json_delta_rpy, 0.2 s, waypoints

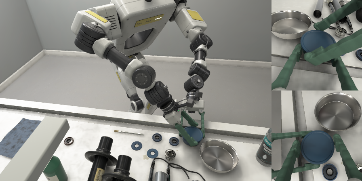R 827 -259 891, 48 42 -77, 67 -75 0, 89. L 809 -246 859, 63 -63 -45, -71 -71 0, 76. Camera 1191 -752 1572, -68 41 -61, 55 83 -5

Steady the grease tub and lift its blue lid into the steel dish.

{"right": {"position": {"x": 1.0, "y": -0.9, "z": -0.8}, "rotation": {"roll": 0.1, "pitch": 0.2, "yaw": 0.3}, "grip": 0.57}, "left": {"position": {"x": -0.8, "y": -3.4, "z": -17.9}, "rotation": {"roll": -0.6, "pitch": 1.0, "yaw": -1.2}, "grip": 0.51}}
